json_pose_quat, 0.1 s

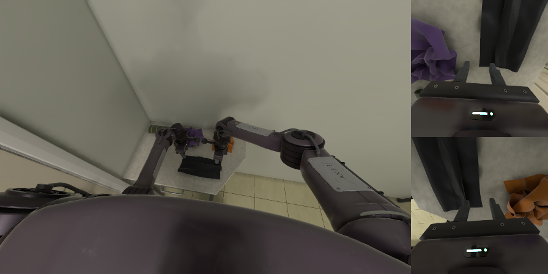R 469 -7 839, -5 3 -100, 100 -3 -6, 46. L 474 192 838, -5 -4 -100, -100 2 5, 46. Base. Head 9 57. Camera 127 12 1597, 53 8 -84, 15 -99 0
{"right": {"position": [0.469, -0.007, 0.839], "rotation": [0.029, -0.716, -0.697, 0.009], "gripper": 0.046}, "left": {"position": [0.474, 0.192, 0.838], "rotation": [0.033, 0.699, -0.715, -0.004], "gripper": 0.046}, "base": [0.000, 0.000, 0.000], "head": [0.152, 0.998]}

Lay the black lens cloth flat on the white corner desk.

{"right": {"position": [0.469, -0.010, 0.860], "rotation": [0.017, -0.716, -0.697, -0.008]}, "left": {"position": [0.474, 0.193, 0.860], "rotation": [0.015, 0.699, -0.715, 0.008]}}
